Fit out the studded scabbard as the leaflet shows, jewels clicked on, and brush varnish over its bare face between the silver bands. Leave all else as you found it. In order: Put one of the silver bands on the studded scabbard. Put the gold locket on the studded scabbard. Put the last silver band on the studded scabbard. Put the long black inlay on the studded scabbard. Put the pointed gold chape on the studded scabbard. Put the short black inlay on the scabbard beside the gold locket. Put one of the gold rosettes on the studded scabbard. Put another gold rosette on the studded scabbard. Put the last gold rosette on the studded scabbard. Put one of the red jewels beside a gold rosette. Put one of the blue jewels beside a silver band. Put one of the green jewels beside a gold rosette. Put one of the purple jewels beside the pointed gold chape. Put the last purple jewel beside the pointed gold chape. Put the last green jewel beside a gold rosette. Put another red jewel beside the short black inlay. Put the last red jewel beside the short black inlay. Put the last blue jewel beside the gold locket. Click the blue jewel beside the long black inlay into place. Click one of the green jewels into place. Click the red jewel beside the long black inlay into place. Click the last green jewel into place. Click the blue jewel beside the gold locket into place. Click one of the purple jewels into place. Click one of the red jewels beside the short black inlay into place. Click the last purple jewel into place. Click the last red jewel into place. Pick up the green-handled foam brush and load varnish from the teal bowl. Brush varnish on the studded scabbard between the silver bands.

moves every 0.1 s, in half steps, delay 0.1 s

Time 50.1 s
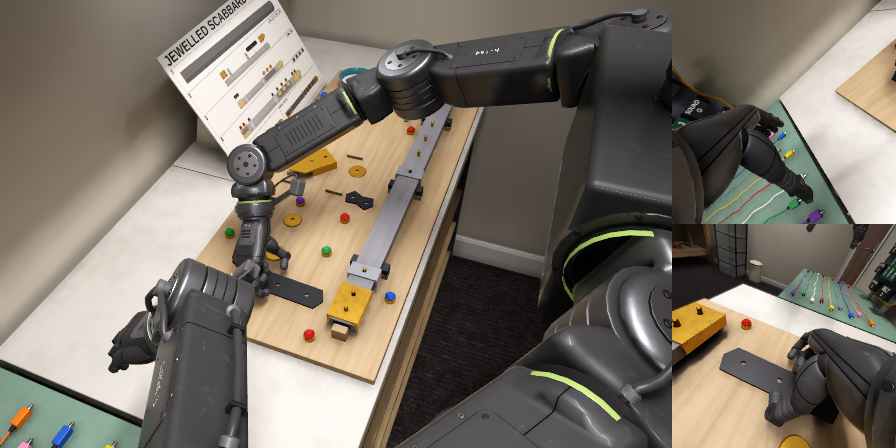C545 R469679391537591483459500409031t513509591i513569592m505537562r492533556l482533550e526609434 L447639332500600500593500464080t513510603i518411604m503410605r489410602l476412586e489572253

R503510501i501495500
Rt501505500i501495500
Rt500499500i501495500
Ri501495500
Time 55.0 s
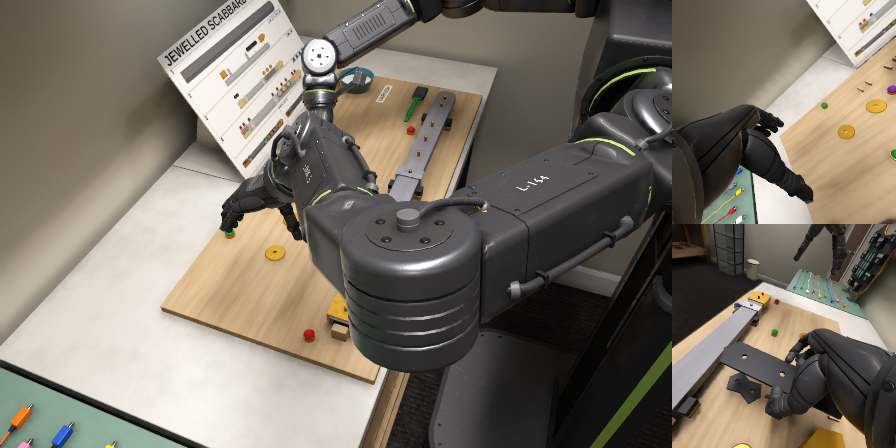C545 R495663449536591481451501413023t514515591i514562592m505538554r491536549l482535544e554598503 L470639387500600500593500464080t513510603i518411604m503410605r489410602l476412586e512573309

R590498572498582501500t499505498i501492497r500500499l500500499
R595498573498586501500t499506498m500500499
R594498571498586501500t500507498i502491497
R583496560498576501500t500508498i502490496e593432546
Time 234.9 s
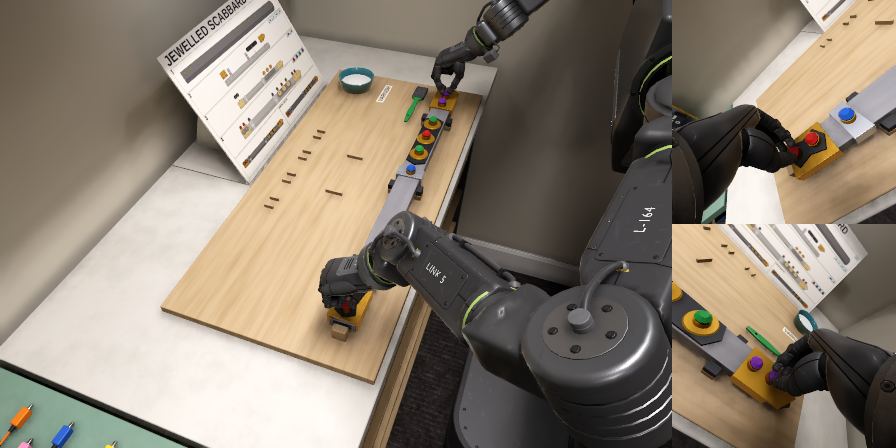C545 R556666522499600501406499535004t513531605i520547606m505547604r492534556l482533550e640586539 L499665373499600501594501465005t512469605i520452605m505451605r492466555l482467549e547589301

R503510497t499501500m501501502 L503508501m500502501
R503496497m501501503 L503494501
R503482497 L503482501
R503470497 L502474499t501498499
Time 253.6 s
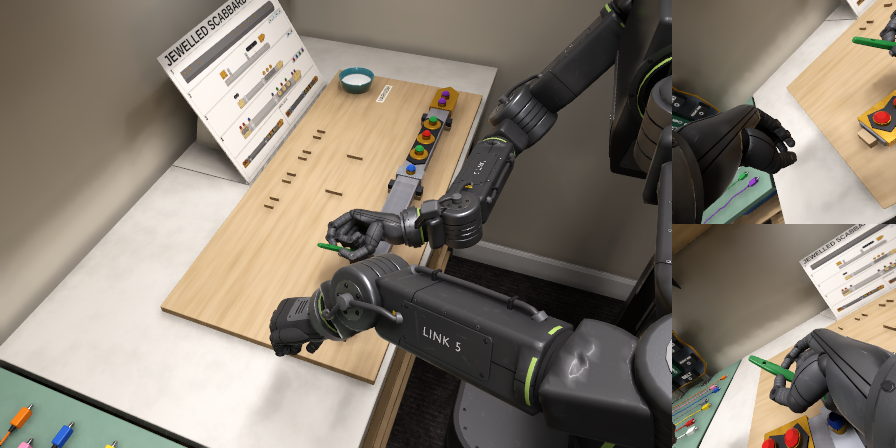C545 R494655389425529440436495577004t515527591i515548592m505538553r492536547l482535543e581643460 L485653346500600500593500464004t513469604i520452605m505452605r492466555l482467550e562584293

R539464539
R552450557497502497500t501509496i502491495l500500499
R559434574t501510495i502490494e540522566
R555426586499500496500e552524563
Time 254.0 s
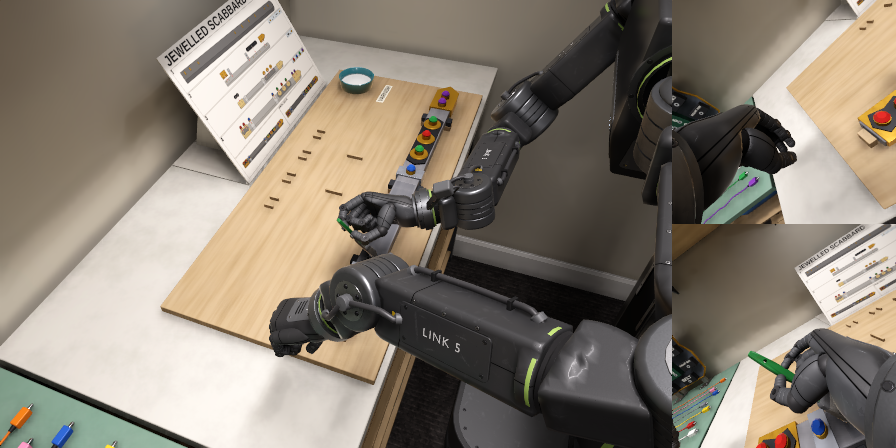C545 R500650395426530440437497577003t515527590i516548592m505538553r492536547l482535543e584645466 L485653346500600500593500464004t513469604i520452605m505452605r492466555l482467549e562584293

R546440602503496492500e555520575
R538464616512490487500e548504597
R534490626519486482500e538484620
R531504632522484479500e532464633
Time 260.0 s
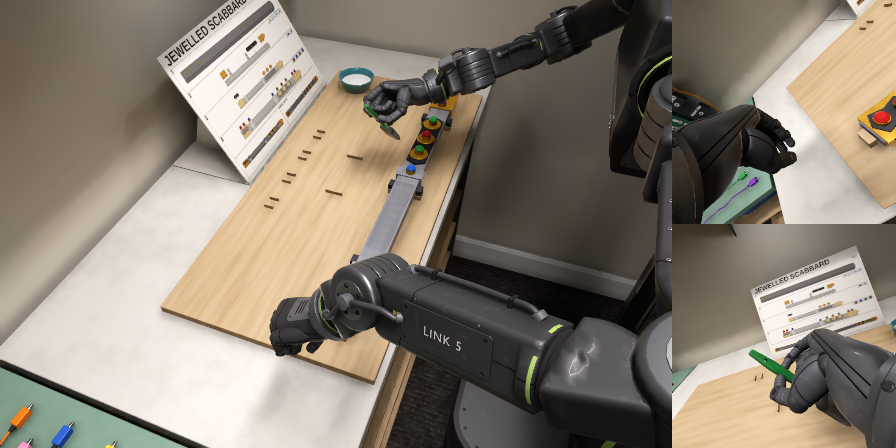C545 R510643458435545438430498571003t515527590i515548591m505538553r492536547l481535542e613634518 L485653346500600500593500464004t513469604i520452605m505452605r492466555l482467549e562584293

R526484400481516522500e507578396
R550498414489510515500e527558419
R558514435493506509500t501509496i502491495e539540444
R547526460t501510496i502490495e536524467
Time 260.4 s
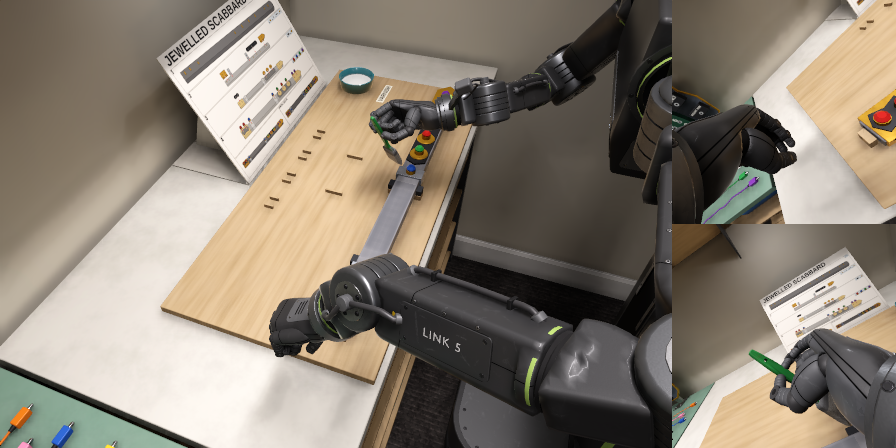C545 R515641441425530441437497578003t515527590i516548591m505538553r492536547l481535542e615649499 L485653346500600500593500464004t513469604i520452605m505452605r492466555l482467549e562584293

R529530480t501509496i501491495
R512524493t501505498i499494497r499501500
Ri500495498
Rl501500501
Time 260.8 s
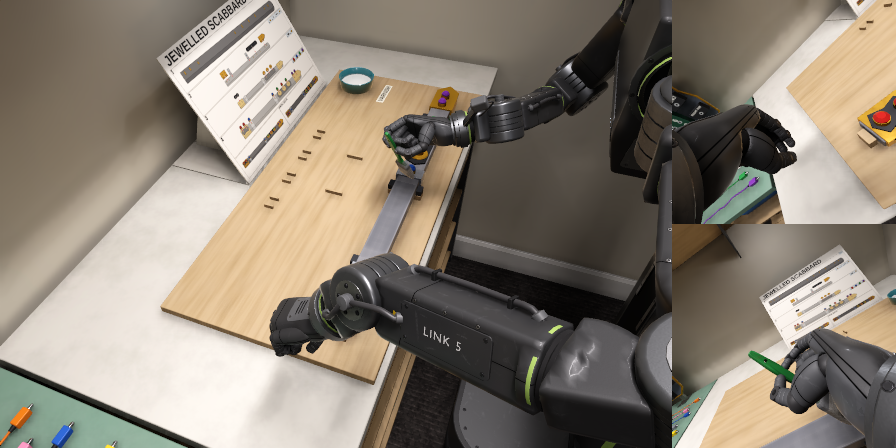C545 R518645438425529441437498578004t515526590i515548592m505538553r491536547l481535542e618650497 L485653346500600500593500464004t513469604i520452605m505452605r492466555l482467549e562584293

Rt501505498
Ri501495497m500499501
hold
hold
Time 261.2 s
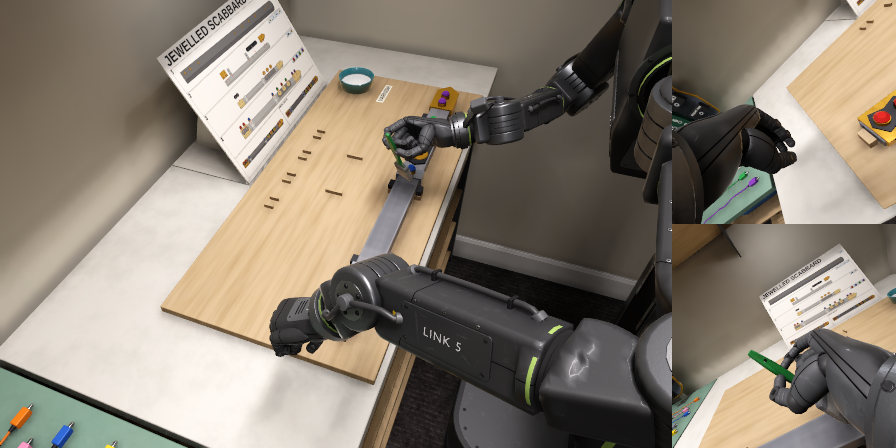C545 R518646438425529441437498578004t515526590i516548592m505538553r491536547l482535543e619651497 L485653346500600500593500464004t513469604i520452605m505452605r492466555l482467549e562584293

hold
R503498503
hold
hold
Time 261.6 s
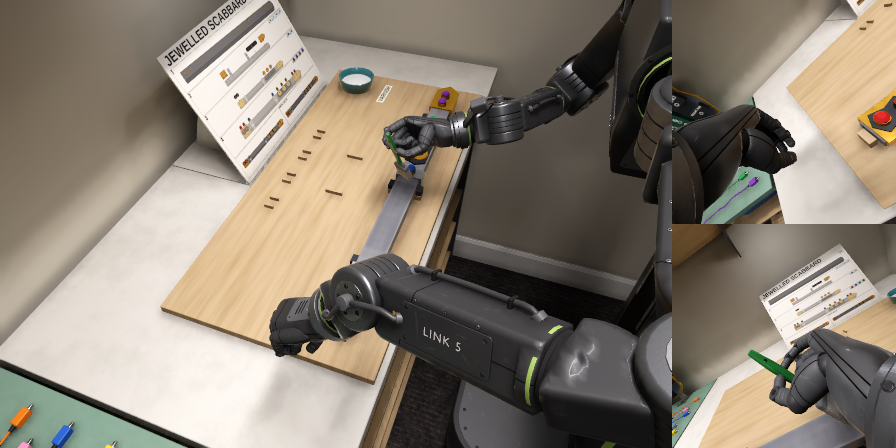C545 R518645438425529441437498578004t515526590i516548592m505537554r491536547l482535543e618651497 L485653346500600500593500464004t513469604i520452605m505452605r492466555l482467549e562584293

hold
R501502504
R502508506
R502520506
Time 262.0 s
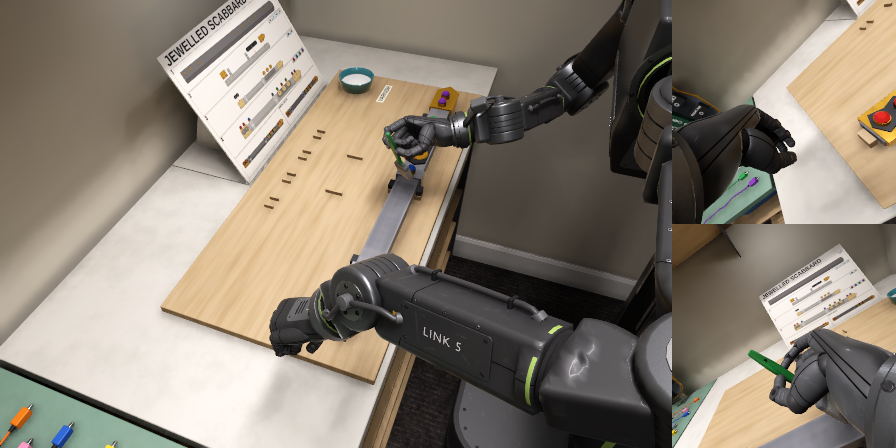C545 R518646439425529441437498578004t515526590i516548592m505537554r491536547l482535543e619650497 L485653346500600500593500464004t513469604i520452605m505452605r492466555l482467549e562584293

R499528503
R489532494503500501500
R479530485503498501500
R476528481503498501500
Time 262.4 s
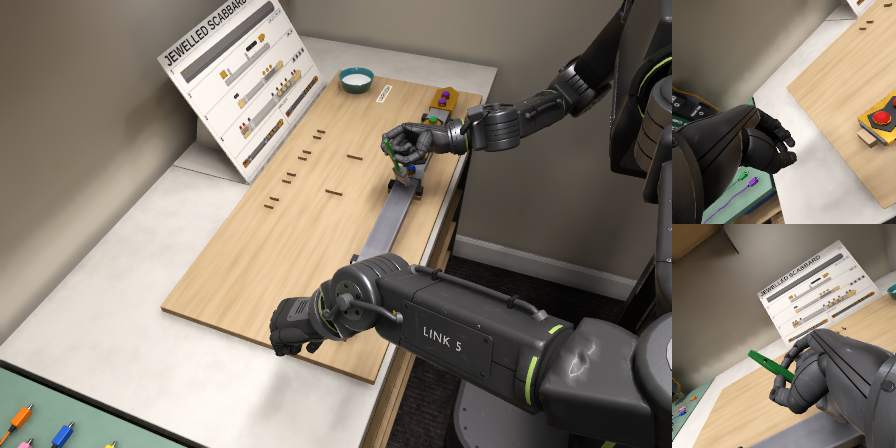C545 R517650439425529441437497578004t515526590i516548592m505537554r491536547l482535543e620651496 L485653346500600500593500464004t513469604i520452605m505452605r492466555l482467549e562584293

R479524485503498501500
R486520491t501506498
R493512494t501505498
R497506497
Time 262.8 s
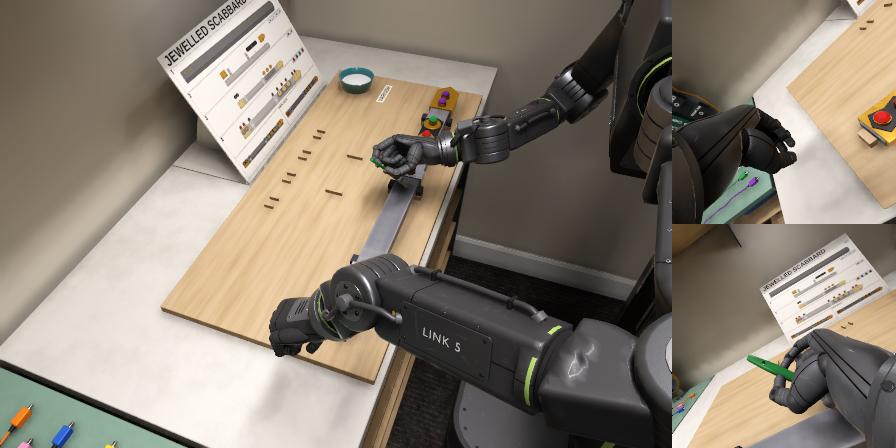C545 R513654436425529440436495577004t515526590i516548592m505537554r491536547l482535543e617653492 L485653346500600500593500464004t513469604i520452605m505452605r492466555l482467549e562584293

Rr500499500
hold
Rt501507498i501493496
Rt501508497m500501499
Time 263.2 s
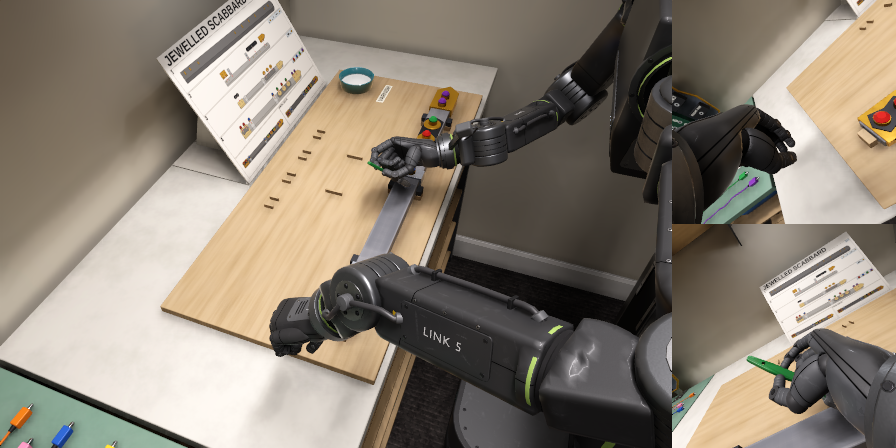C545 R513655435425530440436495577004t516526590i516548592m505537554r491536547l482535543e617653492 L485653346500600500593500464004t513469604i520452605m505452605r492466555l482467549e562584293

Rr500501500
Ri501492495e489492515
Re472480532
Re456470547
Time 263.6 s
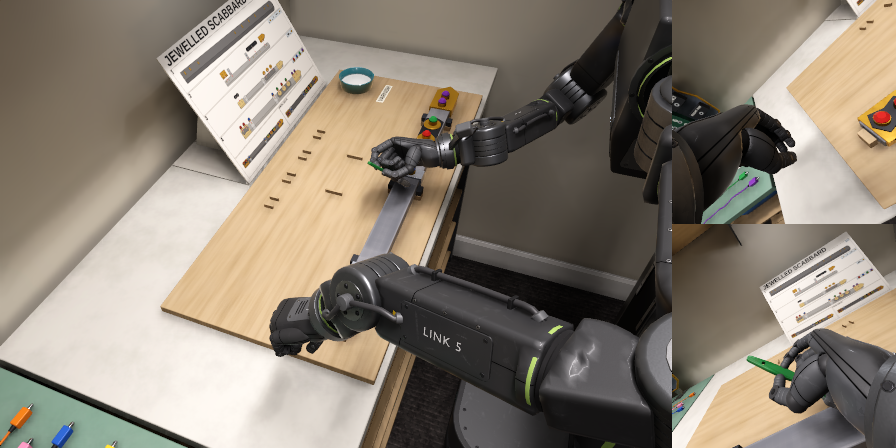C545 R513655435425530440436495577004t516527590i516548592m505538553r491536547l482535543e617652492 L485653346500600500593500464004t513469604i520452605m505452605r492466555l482467549e562584293

R503500501e450464549
R503500501499498503500e461470539
R504502500
R503502497
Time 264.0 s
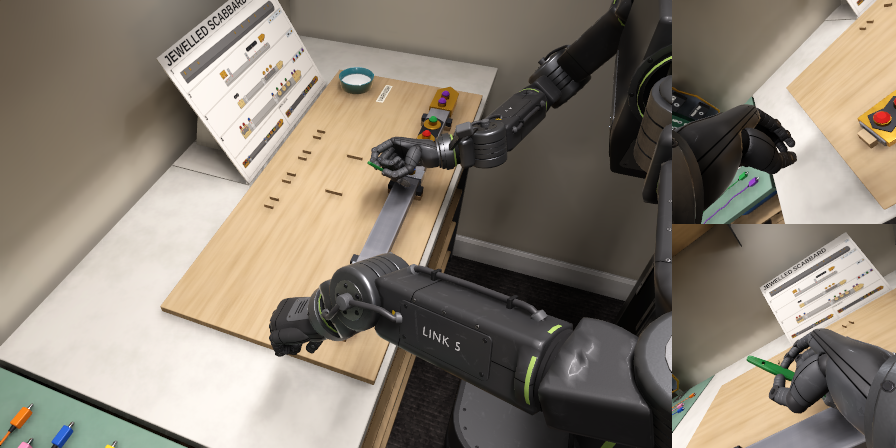C545 R513655435425529440436495577004t516527590i516548592m505538553r491536548l482535543e610647499 L485653346500600500593500464004t513469604i520452605m505452605r492466555l482467549e562584293

R500502489r500500499l500500499
R495500476t500509497i501491495
R491500465t500510496i501490494
R486500452
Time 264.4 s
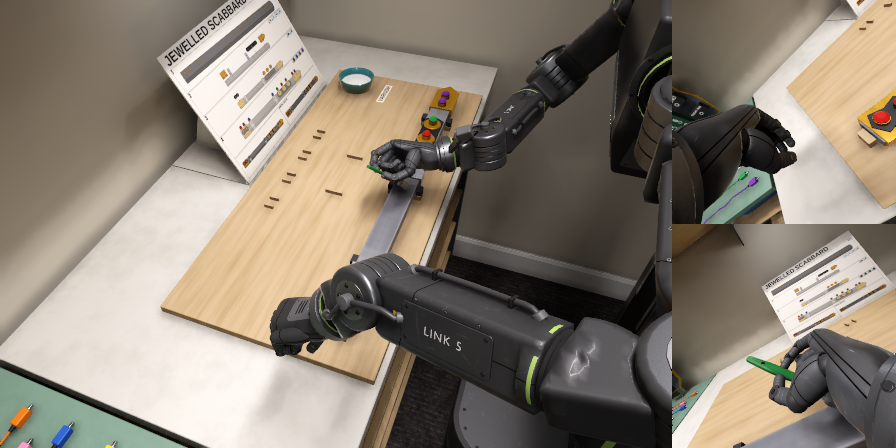C545 R512655432426529440436495577004t516527591i515548592m505538553r491536547l482535542e607648498 L485653346500600500593500464004t513469604i520452605m505452605r492466555l482467549e562584293

R483500444t501509496i502491494e469512452
R481498439t501507497i502493496e463510450
R481498439
R478498438
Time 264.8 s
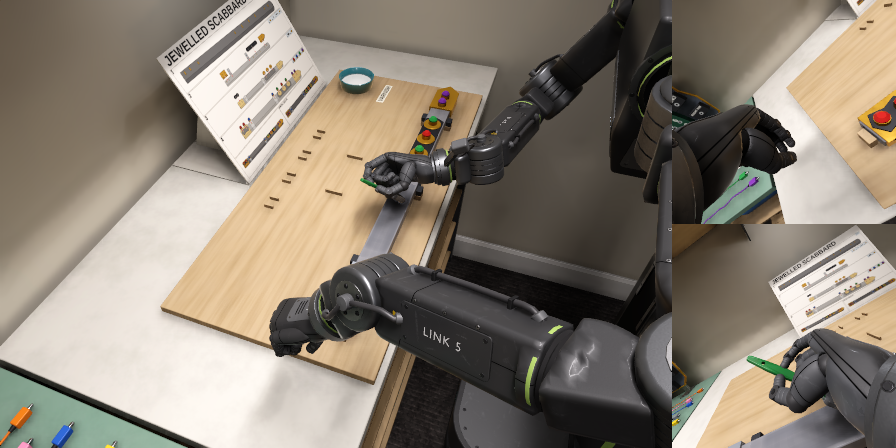C545 R509655424426529440436495577004t516527591i517548592m505538553r491536547l482535542e604649492 L485653346500600500593500464004t513469604i520452605m505452605r492466555l482467550e562584293

R478498438t501508497i500492495
R478498438t501509496i500491494e467504442
R478498438t501510496i501490494e467500442
R478500438t501511495e467498442
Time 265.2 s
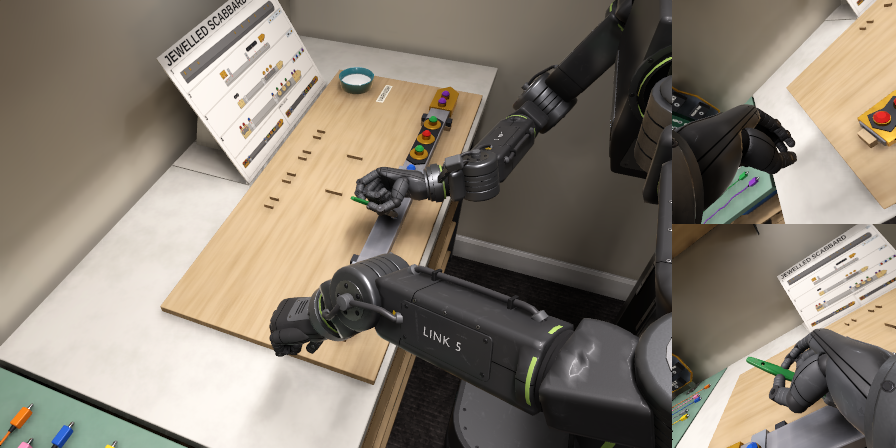C545 R505655412426529440436495577004t516527591i515548592m505538553r491536547l482535542e597651480 L485653346500600500593500464004t513469604i520452605m505452605r492466555l482467549e562584293

R478500438e471498441
R480500437e471496441
R480498437e464490445
R480498437e455480451
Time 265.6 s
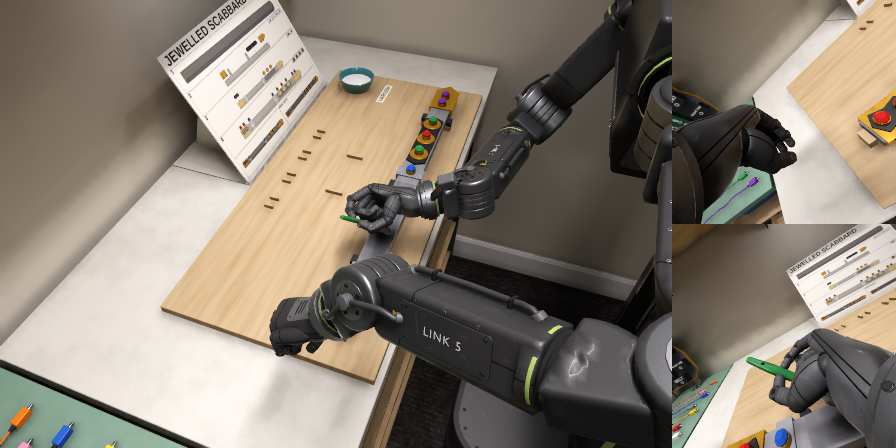C545 R501656403426529440436495577004t516527591i516548592m505538553r491536547l482535542e593650473 L485653346500600500593500464004t513469604i520452605m505452605r492466555l482467549e562584293

R478498438e448472454
R480500441e449468457
R482500447e451468461
R487498460e464474469
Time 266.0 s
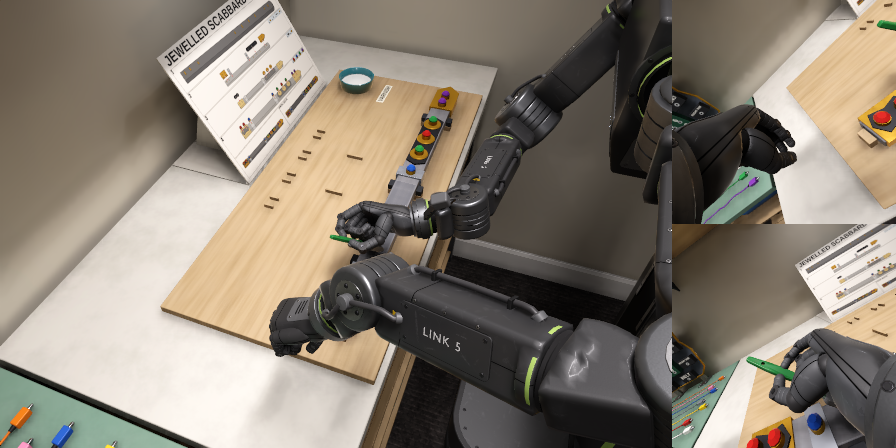C545 R497656392426529440436495577004t516527591i516548592m505538553r491536547l482535542e585646465 L485653346500600500593500464004t513469604i520452605m505452605r492466555l482467549e562584293

R489498472e477484474
Re489492483
hold
R501498497
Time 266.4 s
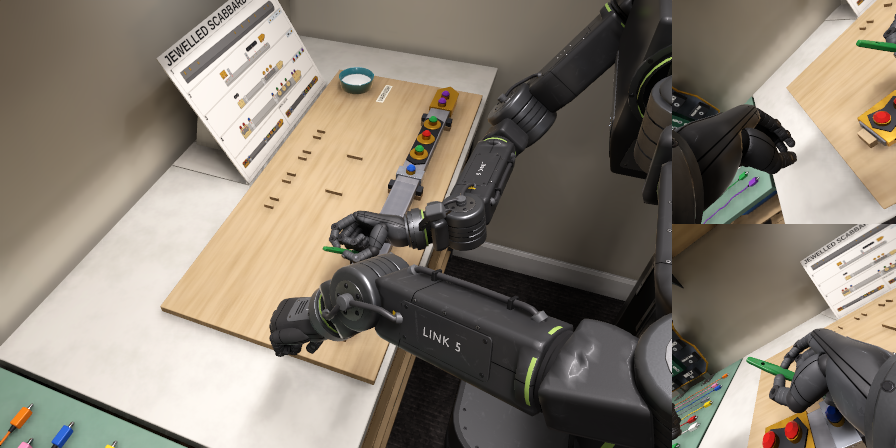C545 R495656388426529440436495577004t516527591i516548592m505538553r491536547l482535542e581643460 L485653346500600500593500464004t513469604i520452605m505452605r492466555l482467549e562584293

hold
hold
hold
R510490509
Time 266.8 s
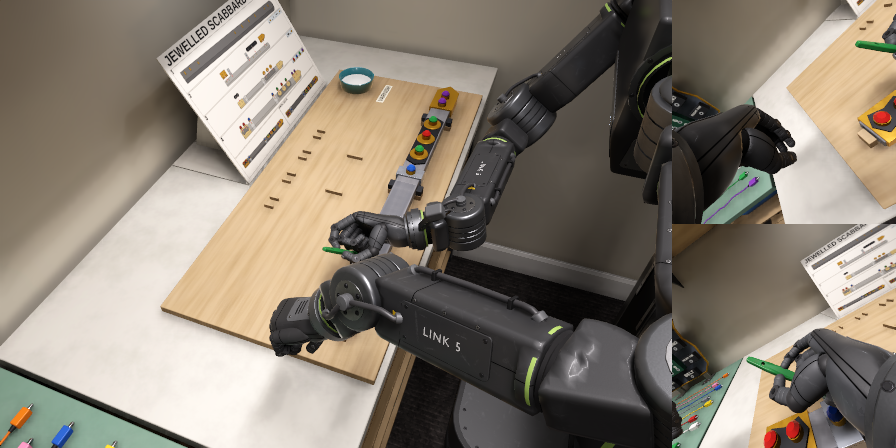C545 R495655387426529440436495577004t516527591i516548592m505538553r491536547l482535542e580643460 L485653346500600500593500464004t513469604i520452605m505452605r492466555l482467549e562584293

R519480521496502501500
R535462540496504500500
R546446559495504498500
R551430577497502497500e539522567
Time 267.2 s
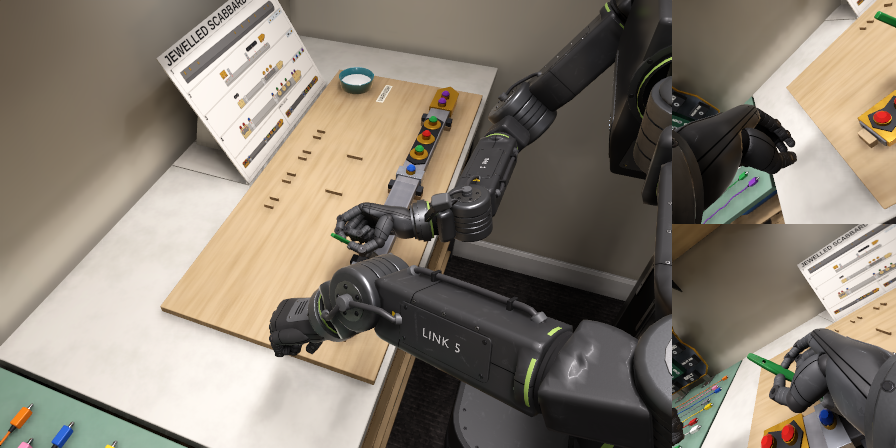C545 R498652391425529440437496577003t516527590i516548592m505538553r491536547l482535542e582644463 L485653346500600500593500464004t513469604i520452605m505452605r492466555l482467549e562584293

R548428591500500496500e555528565
R542448608507496491500
R536474621514492486500
R533496629520488479500e534482622
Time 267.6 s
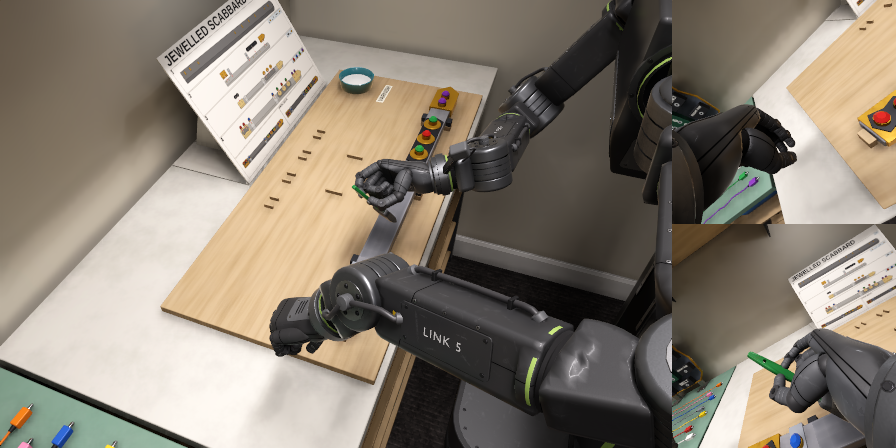C545 R506642406427533440436498577003t516527590i516548592m505538553r491536547l482535542e589648475 L485653346500600500593500464004t513469604i520452605m505452605r492466555l482467550e562584293

R530508632521488477500e531466630
R530512634523486476500e531454630
R532514633525486475500e536446627
R531514632525486475500e539436624
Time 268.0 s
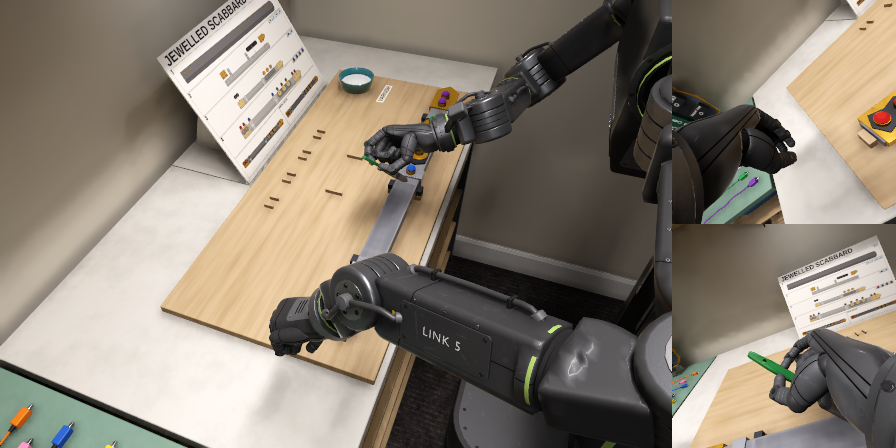C545 R511644428437549440430498572003t516527590i516548592m505538553r491536547l482535542e595644495 L485653346500600500593500464004t513469604i520452605m505452605r492466555l482467550e562584293

R531516632525486475500e543428616
R530516632526486477500e549420610
R530514634526486477500e553416599
R531514632526486477500e556412590
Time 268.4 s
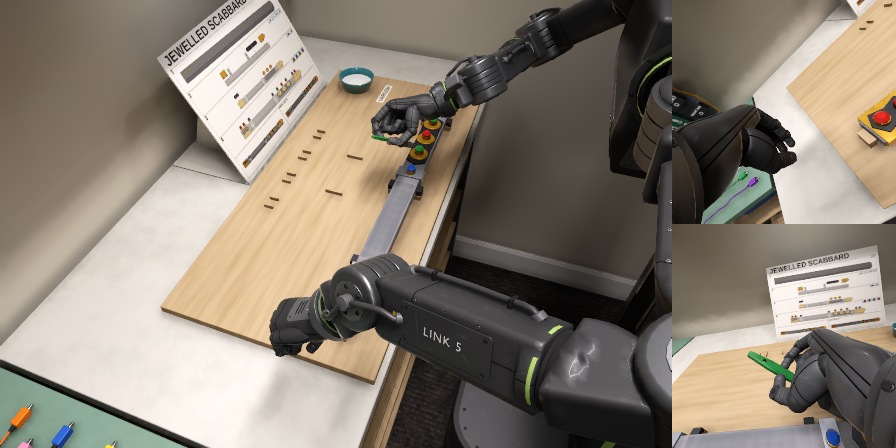C545 R516648450449565443424498565003t516527590i516548592m505538553r491536547l482535542e602633515 L485653346500600500593500464004t513469604i520452605m505452605r492466555l482467549e562584293

R531514632526486477500e555410577
R531516630526488479500e557414566
R531516630528488478500t500509496
R531516630528488478500t500508497i501491495
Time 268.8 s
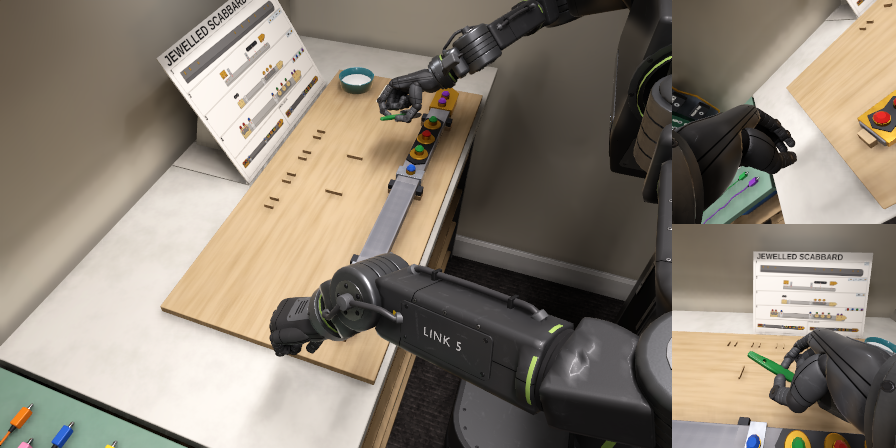C545 R521651471462578451419498559003t516527590i516548592m505538553r491536547l482535542e612619529 L485653346500600500593500464004t513469604i520452605m505452605r492466555l482467549e562584293

R531516630528486478500t501507497i501492495
R531516630527486481500t501504499i501495497
R531516630528486483500t501506498i501494497
R530516628530486482500t500507497i501493496
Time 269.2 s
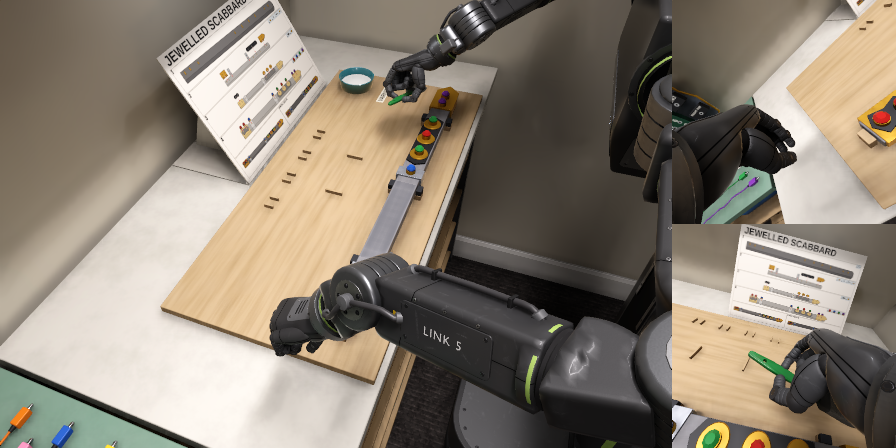C545 R527654496477590463414499552004t515526591i515548592m505538553r491536547l482535542e623604536 L485653346500600500593500464004t513469604i520452605m505452605r492466555l482467549e562584293

R531520625530486482500t501509496
R530528621530488482500t501510496i502491495
R528540611527490485500t501510495
R520556580520492490500t501511495i502490494
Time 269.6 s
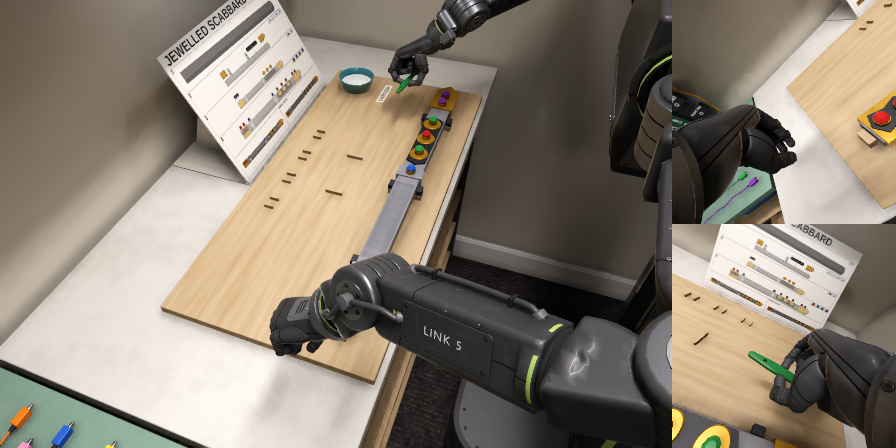C545 R532658514487596476411500545004t515527591i516548592m505538553r491536547l482535542e628600538 L485653346500600500593500464004t513469604i520452605m505452605r492466555l482467549e562584293

R514570546e493508498
R506566517506498498500e488518496
R504552505
R502530499
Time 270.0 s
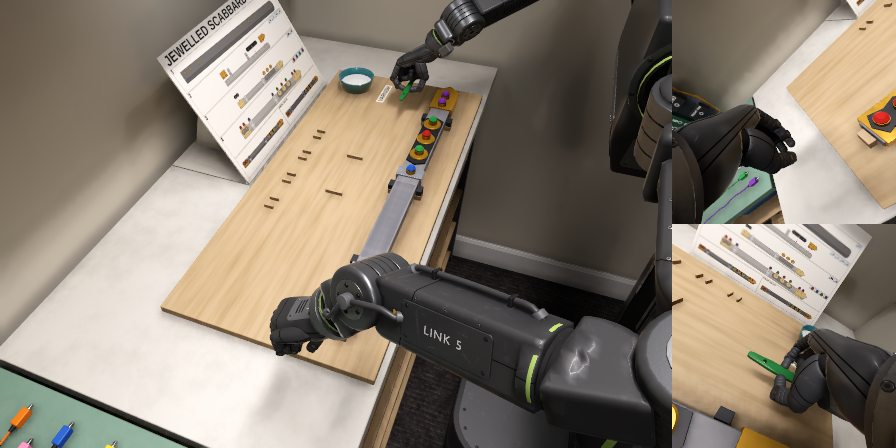C545 R534669523491598482410500543003t515527591i516548591m505538553r491536547l482535542e628600538 L485653346500600500593500464004t513469604i520452605m505452605r492466555l482467550e562584293

Rt501507497i501493496
Rt501504498i500495497
Rl500500501
Rt501505498i501495498r500500501
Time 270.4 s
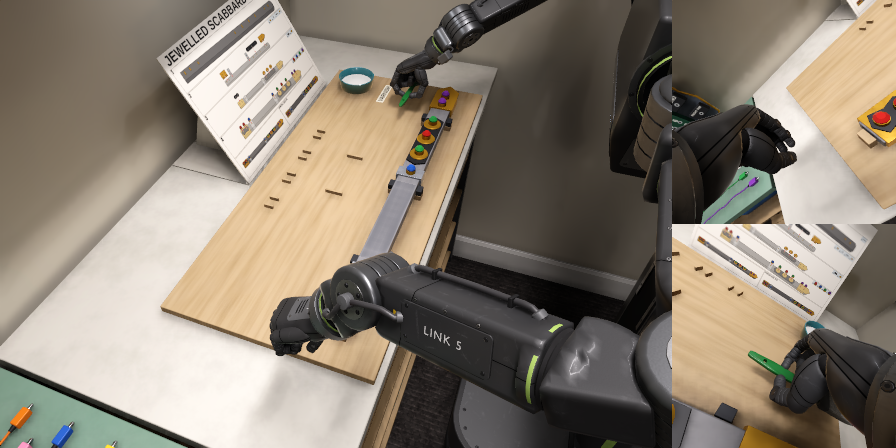C545 R534672523491598482410500543004t515526591i515548591m505538553r491536547l482535542e627602537 L485653346500600500593500464004t513469604i520452605m505452605r492466555l482467549e562584293

Rm500499501
hold
hold
hold
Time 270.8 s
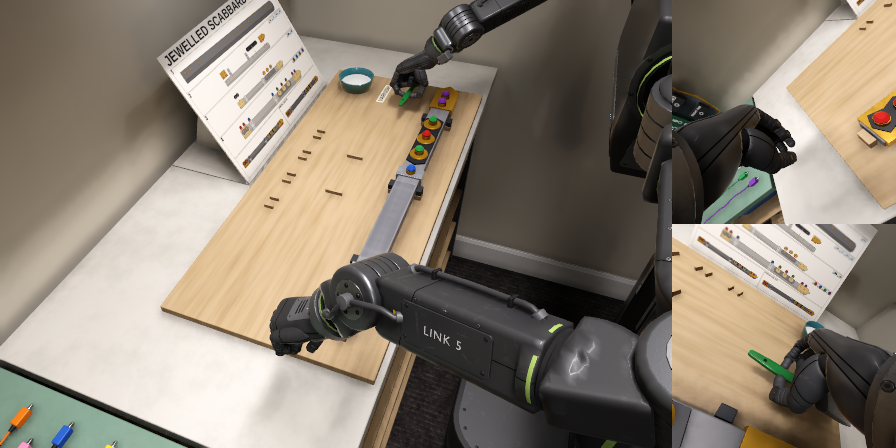C545 R534672523491598482410500543004t515526591i516548592m505537553r491536548l481535543e627602537 L485653346500600500593500464004t513469604i520452605m505452605r492466555l482467549e562584293

hold
R502502499
R500506500
R500514500500498500500
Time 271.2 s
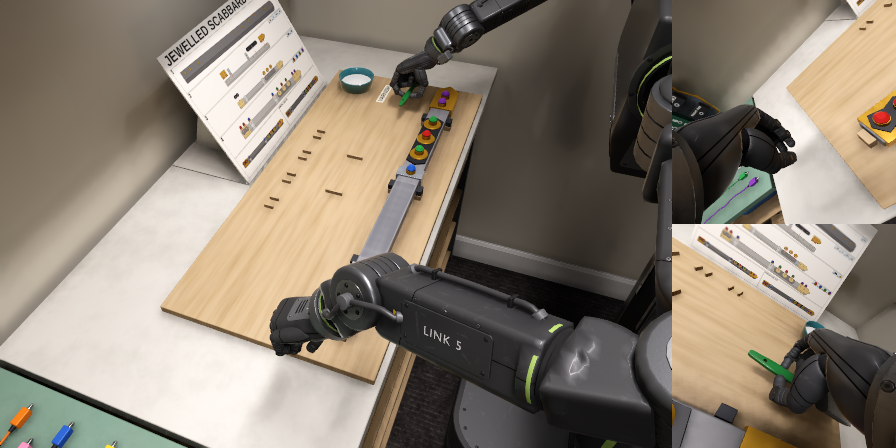C545 R534672523491598482410500543004t515526591i516548592m505537553r491536548l481535543e627602537 L485653346500600500593500464004t513469604i520452605m505452605r492466555l482467549e562584293

R501522502
R501530502502496499500
R501534502
R502532499
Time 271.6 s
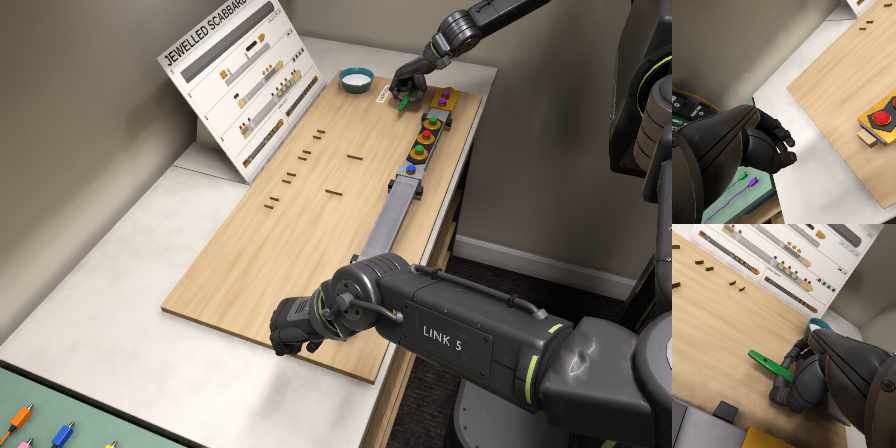C545 R533677523492598483409500541004t515526591i516548592m505537553r491536548l481535543e626604537 L485653346500600500593500464004t513469604i520452605m505452605r492466555l482467549e562584293

R503526501500498500500
R503518501
R501512502
R500508500
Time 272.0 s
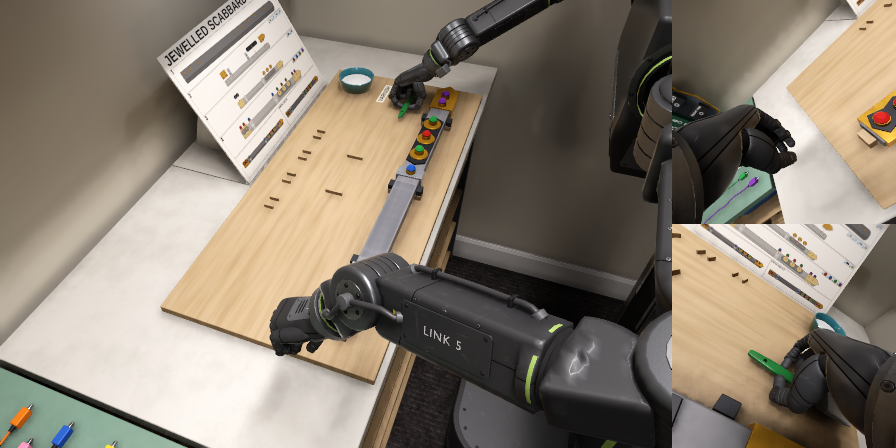C545 R533680523492598482409500541004t515526591i516548592m505537553r491536548l481535543e625606536 L485653346500600500593500464004t513469604i520452605m505452605r492466555l482467549e562584293

hold
R502500499
hold
hold
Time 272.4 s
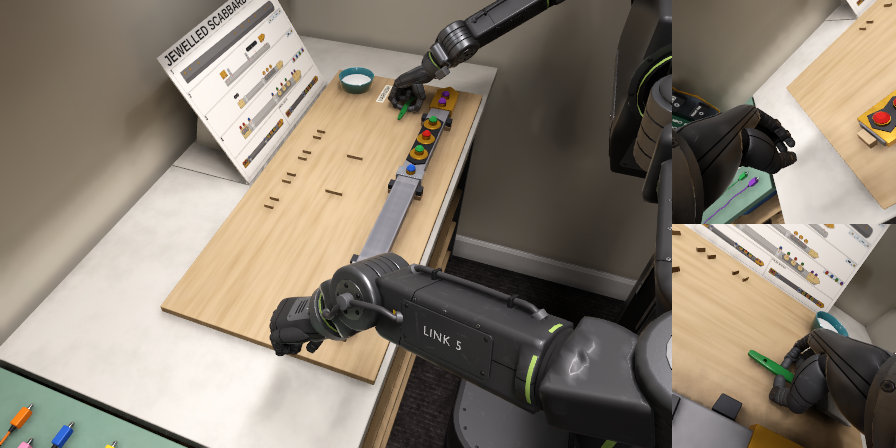C545 R533681523492598482409500541004t515526591i516548592m505537553r491536548l481535543e625606536 L485653346500600500593500464004t513469604i520452605m505452605r492466555l482467549e562584293

R502500499t500503499i500498499 L502494499t500507500i500493500m500494500
Rt500500501i500499500 L502486499t500512500i500488500m500488500
Rt500499500i500501500 L502472499t500516500i500484500m500484500
Rt500498500i500502500 L503462501t500517500i500483500m500483500
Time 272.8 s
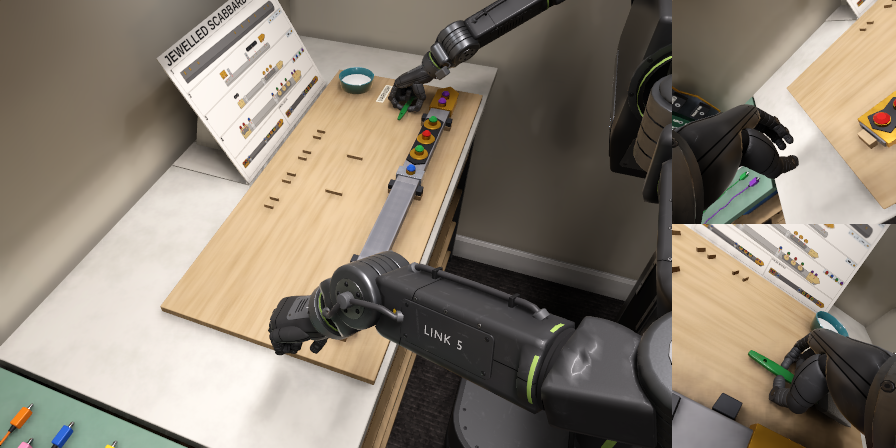C545 R533681523492598482409500541005t515525591i516548592m505537553r491536548l481535543e625606536 L485652346500600500593500464021t513477604i520444605m505444605r492466555l482467549e562584293

Rt500498499i500502499 L503456501
R502498499t500497500i500503500 L503458501
R502488499t499495500i499508500m500499503r500498502l501499502 L502466499
R502472499t499499500i499505500m500500505r500499503l500499503 L502478499
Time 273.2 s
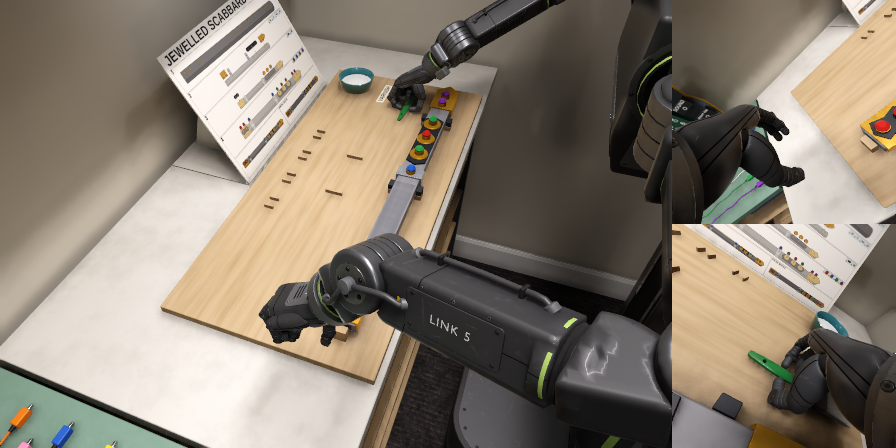C545 R533681523492598482409500541010t515522591i516552592m505537554r491536548l481535543e625606536 L485645346500600500593500464049t513491604i520430605m505430605r492466555l482467549e564583292

R502444499t499495500i499508500m500500505r500499505l500498504 L502486499
R502420499t498491500i498511499m500500505l500500503
R504396499502498499500t498488502i498513501m500500504r500500503l500500501
R507382497504498499500t499491501l501500501
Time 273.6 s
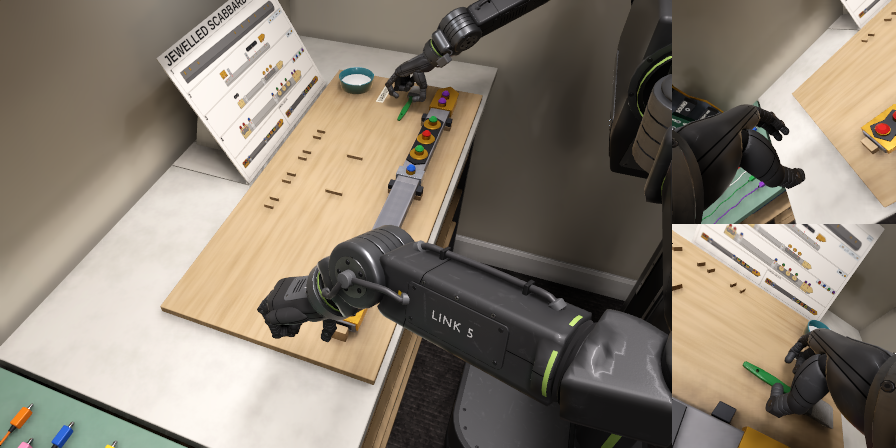C545 R533670523492598483409500541026t513512592i513566592m505537561r492535553l481534547e628601538 L485643346500600500593500464050t513492604i520430605m505429605r492466555l482467550e564583292

R514378492511496496500r500500502l500500501
R524382489518496491500i500502500 L502500499
R529402487522494489500l500500501
R529422487522494490500r500499501
